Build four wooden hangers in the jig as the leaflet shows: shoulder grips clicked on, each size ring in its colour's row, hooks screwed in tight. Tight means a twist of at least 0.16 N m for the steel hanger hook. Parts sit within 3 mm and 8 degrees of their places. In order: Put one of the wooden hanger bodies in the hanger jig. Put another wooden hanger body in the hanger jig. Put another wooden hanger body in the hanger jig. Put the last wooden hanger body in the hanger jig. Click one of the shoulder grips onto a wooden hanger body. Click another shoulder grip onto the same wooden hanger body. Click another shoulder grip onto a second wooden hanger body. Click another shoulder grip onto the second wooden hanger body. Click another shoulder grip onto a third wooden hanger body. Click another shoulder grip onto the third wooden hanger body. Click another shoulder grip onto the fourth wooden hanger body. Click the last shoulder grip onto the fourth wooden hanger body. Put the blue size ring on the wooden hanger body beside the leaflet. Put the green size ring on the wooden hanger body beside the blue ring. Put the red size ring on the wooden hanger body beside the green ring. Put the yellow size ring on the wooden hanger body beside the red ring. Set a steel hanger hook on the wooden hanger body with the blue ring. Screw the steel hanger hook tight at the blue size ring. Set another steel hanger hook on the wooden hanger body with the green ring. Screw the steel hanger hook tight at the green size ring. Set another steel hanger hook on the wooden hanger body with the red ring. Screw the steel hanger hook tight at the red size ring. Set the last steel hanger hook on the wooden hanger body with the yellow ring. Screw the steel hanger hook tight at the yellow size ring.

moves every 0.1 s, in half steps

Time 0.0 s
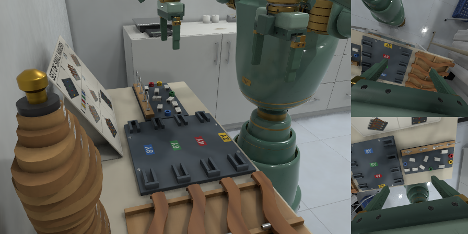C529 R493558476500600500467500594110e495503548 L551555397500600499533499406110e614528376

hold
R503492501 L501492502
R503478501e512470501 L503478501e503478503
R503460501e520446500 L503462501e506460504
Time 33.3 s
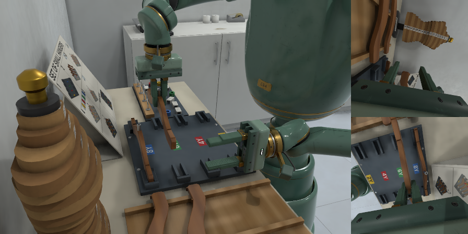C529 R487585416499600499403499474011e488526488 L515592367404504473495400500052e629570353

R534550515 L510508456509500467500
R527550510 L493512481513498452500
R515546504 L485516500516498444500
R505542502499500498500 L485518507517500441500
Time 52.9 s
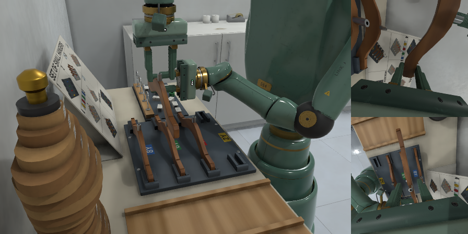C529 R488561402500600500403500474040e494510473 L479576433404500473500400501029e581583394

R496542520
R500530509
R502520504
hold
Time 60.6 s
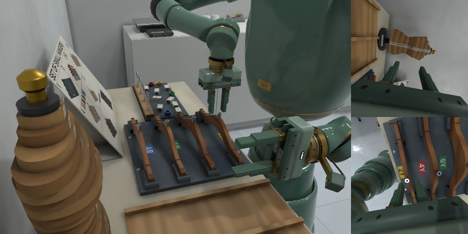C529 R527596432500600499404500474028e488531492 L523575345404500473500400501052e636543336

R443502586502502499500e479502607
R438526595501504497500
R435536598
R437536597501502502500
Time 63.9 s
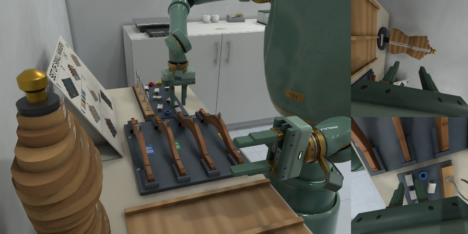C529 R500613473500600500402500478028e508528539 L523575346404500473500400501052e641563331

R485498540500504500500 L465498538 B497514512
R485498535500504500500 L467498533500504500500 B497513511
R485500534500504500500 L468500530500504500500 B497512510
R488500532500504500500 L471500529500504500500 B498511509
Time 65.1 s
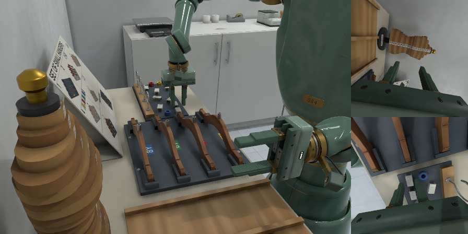C529 R500613473500600500402500478028e516523534 L523575345404500473500400501052e641568330

R500506500500502500500
R499514498500504500500
R499522498500506500500
R500526500
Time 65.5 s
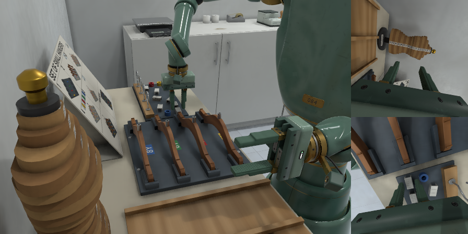C529 R499616473501600500402500481028e516524533 L523575345404500473500400501052e641568330

R500522500
R500516500
hold
hold
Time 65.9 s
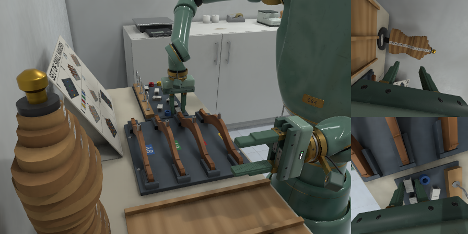C529 R499620473500600500402500481028e515526532 L523575345404500473500400501052e641568330

hold
R501500502500500500481
hold
R500500500
hold
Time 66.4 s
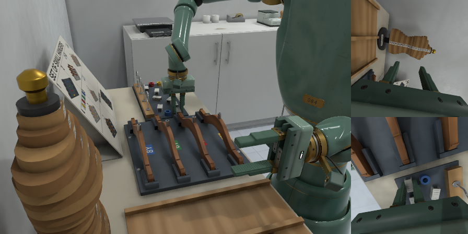C529 R499619473501600500402500481017e515526532 L523575345404500473500400501052e641568330

hold
hold
R500486500
R500470496
R497448479
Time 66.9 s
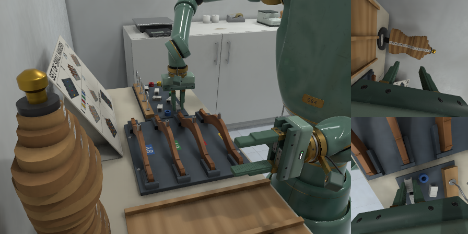C529 R499615472500600500402500481017e515525533 L523575345404500473500400501052e641568330

R492434458
R486436432500498500500
R481448410500496500500 L500500500
R477456398
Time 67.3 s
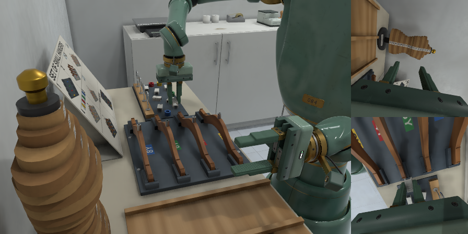C529 R496602456500600500402500479017e510525526 L523575345404500473500400501052e641568330

R478460391500498500500
R478462389501496502500e455500402
R478466391
R478470391498498501500
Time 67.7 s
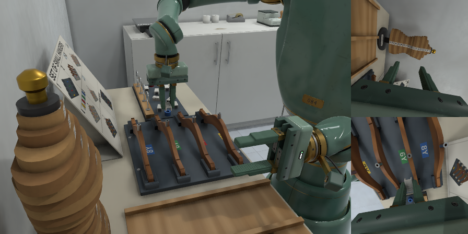C529 R490594431500600500403500478017e500526504 L523575345404500473500400501052e641568330

R478478389498496501500
R478492389
R479504387498498501500
R478520391498496501500
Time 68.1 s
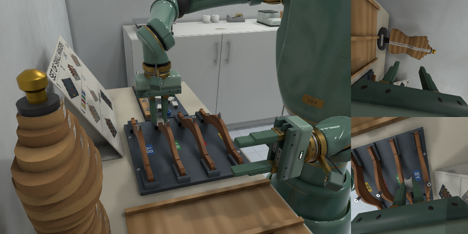C529 R485593406501600500403501475017e497527480 L523575345404500473500400501052e641568330

R479532393
R479540397497498503500
R481542405497498503500
R487542433499498503500
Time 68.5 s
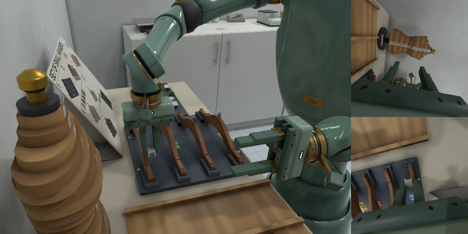C529 R481602385502600500404502473017e504533454 L523575345404500473500400501052e641568330

R492538464
R494530487
R497520499
hold
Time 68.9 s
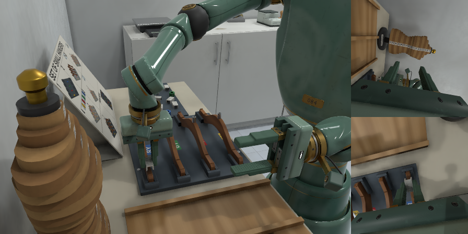C529 R480608382500600500404500473017e509536446 L523575345404500473500400501052e641568330

hold
hold
R500500500
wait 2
R501500502
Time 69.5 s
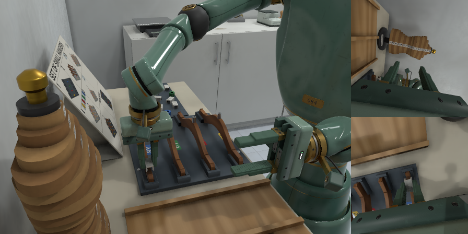C529 R480608382500600500404500473017e509536446 L523575345404500473500400501052e641568330

hold
hold
hold
R500502500
R500504500
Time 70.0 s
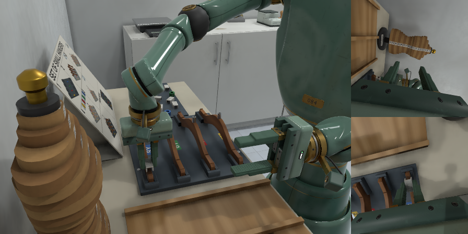C529 R480608382500600500404500473017e509536446 L523575345404500473500400501052e641568330

R501508502
R501512502499500503500
R501514502
R501516502
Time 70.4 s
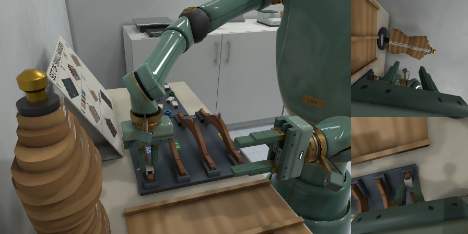C529 R480611382499600500404499473017e510538446 L523575345404500473500400501052e641568330

R500520500
R500522500
R500518500
R500520500
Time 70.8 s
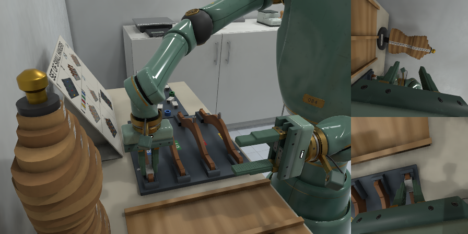C529 R480613382499600499404499473017e511539444 L523575346404499473500400501052e641568330

R500522500
hold
R500516500
R500510500
R500506500
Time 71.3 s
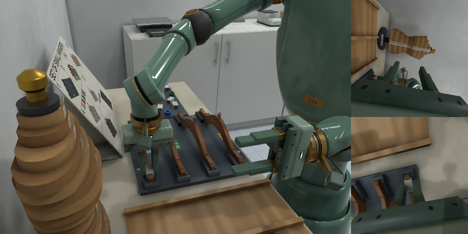C529 R480613382500600500404499473018e511539445 L523575346404500473500400501052e641568330

R500500500
hold
R500500500
hold
hold
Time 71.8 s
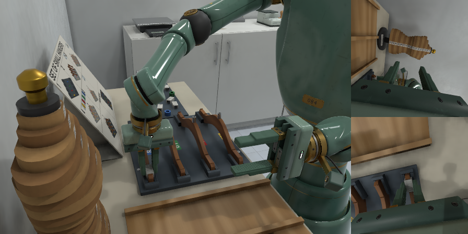C529 R480613382500600499404499473018e511539445 L523575345404500473500400501052e641568330

R500500500500500500512
hold
hold
hold
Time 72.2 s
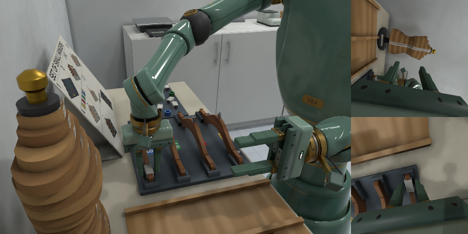C529 R480613382500600499404500473030e511539445 L523575345404500473500400501052e641568330

R501488502
R500472504
R499456522500502500500e471472538
R501444555499504498500
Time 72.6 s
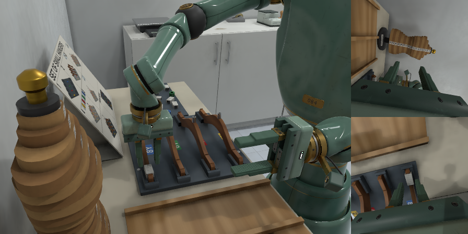C529 R480606385499600499403499474030e507536449 L523575345404500473500400501052e641568330

R501436583499506498500
R503440602501510497500
R503452611501510497500
R503468617502510499500
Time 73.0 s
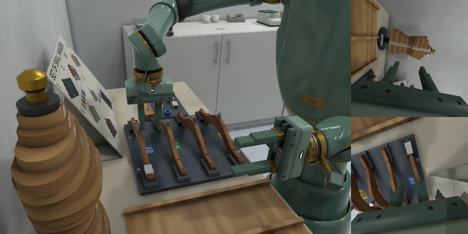C529 R480594408499600498402499480030e498529474 L523575345404500473500400501052e641568330

R505484621503510497500
R504496624501510497500
R504502624501510497500
R502504624501512497500
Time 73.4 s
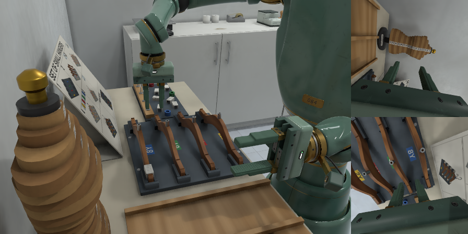C529 R481594435500600499401500488030e499526501 L523575345404500473500400501052e641568330

R501502623502510499500
R504502624502510499500
R505504625501510497500
R504506624501510497500
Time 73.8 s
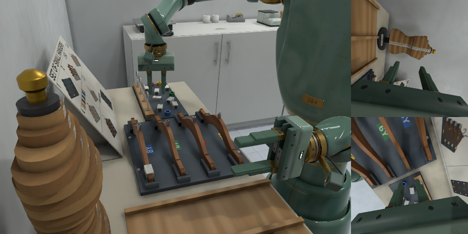C529 R482594462500600499400500496030e509522524 L523575345404500473500400501052e641568330

R503522611502512499500
R503550587502510499500
R503564558502508499500
R501564530
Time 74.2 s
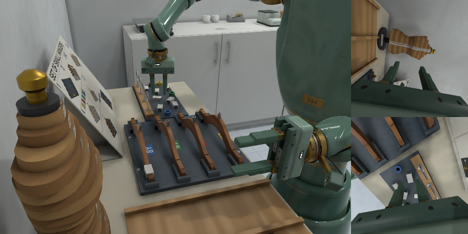C529 R483605478500600500400500503030e517521535 L523575345404500473500400501052e641568330

R501550513500502500500
R502532504500502500500
R501516502
R500504500
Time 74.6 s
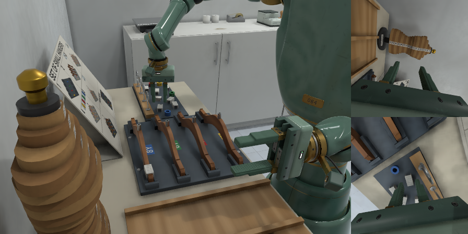C529 R483612479501600500400501504030e516523534 L523575345404500473500400501052e641568330

hold
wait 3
R502506499
R502514499
R502522499
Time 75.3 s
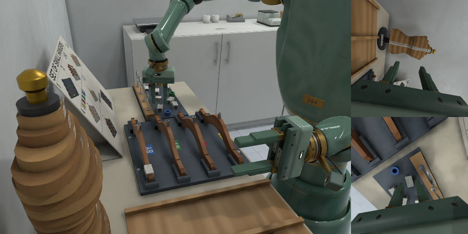C529 R483613479500600500400500504030e516523533 L523575345404500473500400501052e641568330

R501526502501500502500
R501522502
R503516501
R500508500
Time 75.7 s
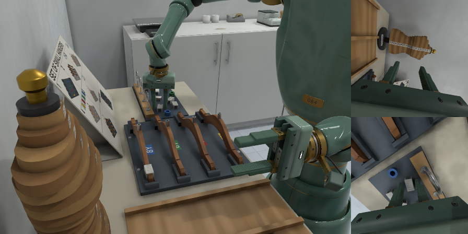C529 R483618479500600500400500504030e515525532 L523575345404500473500400501052e641568330

hold
hold
R503498501500500500479
hold
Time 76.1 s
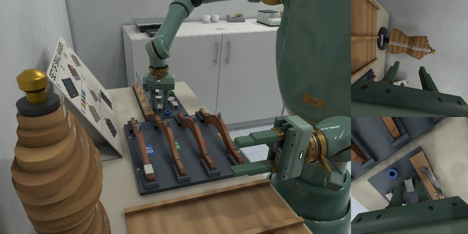C529 R483619479500600500400500504030e515525532 L523575345404500473500400501052e641568330

R500500500
hold
hold
R500500500
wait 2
R500488500
